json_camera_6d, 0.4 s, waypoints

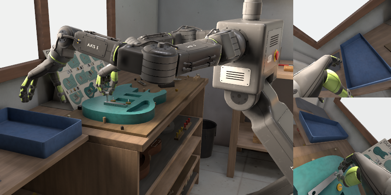R -166 -23 1390, -5 96 29, -99 -1 -14, 11, tips 15 34 125, 24 60 125, 6 60 126, -10 43 56, -22 42 51. L -322 3 1047, -1 96 29, 98 6 -17, 96, tips 15 12 123, 21 -106 124, 4 -106 125, -13 -107 122, -28 -104 102. Base. Camera 496, 1 -96 -29
{"right": {"position": [-0.166, -0.023, 1.390], "rotation": [0.133, 0.295, -0.946, -0.990, -0.012, -0.142], "gripper": 0.011, "thumb": [0.015, 0.034, 0.125], "index": [0.024, 0.060, 0.125], "middle": [0.006, 0.060, 0.126], "ring": [-0.010, 0.043, 0.056], "little": [-0.022, 0.042, 0.051]}, "left": {"position": [-0.322, 0.003, 1.047], "rotation": [0.182, -0.282, 0.942, 0.983, 0.061, -0.172], "gripper": 0.096, "thumb": [0.015, 0.012, 0.123], "index": [0.021, -0.106, 0.124], "middle": [0.004, -0.106, 0.125], "ring": [-0.013, -0.107, 0.122], "little": [-0.028, -0.104, 0.102]}, "base": [0.000, 0.000, 0.000]}

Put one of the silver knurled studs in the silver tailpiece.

{"right": {"position": [-0.167, -0.018, 1.391], "rotation": [0.133, 0.295, -0.946, -0.990, -0.011, -0.142], "gripper": 0.000, "thumb": [0.016, 0.047, 0.121], "index": [0.022, 0.053, 0.123], "middle": [0.006, 0.053, 0.124], "ring": [-0.010, 0.044, 0.055], "little": [-0.021, 0.042, 0.051]}, "left": {"position": [-0.322, 0.003, 1.046], "rotation": [0.182, -0.281, 0.942, 0.983, 0.062, -0.172], "gripper": 0.096, "thumb": [0.015, 0.012, 0.123], "index": [0.021, -0.106, 0.124], "middle": [0.004, -0.106, 0.125], "ring": [-0.013, -0.107, 0.122], "little": [-0.028, -0.104, 0.102]}, "base": [0.000, 0.000, 0.000]}
